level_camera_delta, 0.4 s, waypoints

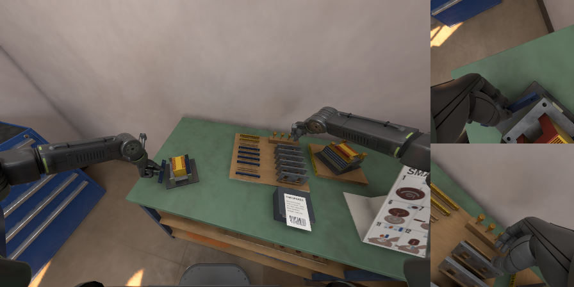R 375 471 493, 0 100 0, 20 0 98, 13, tips 12 27 105, 20 53 106, 5 53 106, -9 34 55, -18 33 50. L -249 552 363, 69 71 12, 70 -71 12, 1, tips 13 -31 105, 21 -43 106, 5 -46 105, -8 -36 47, -18 -35 43. Base. Head 0 46. Camera 1463, 0 72 69, 100 0 0

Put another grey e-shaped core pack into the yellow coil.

R499519500500500500500t500500500i500500500l500500500 L500500500500500500499t505482493i498505497m500506497r500500500l500500501 B500500500 E501500
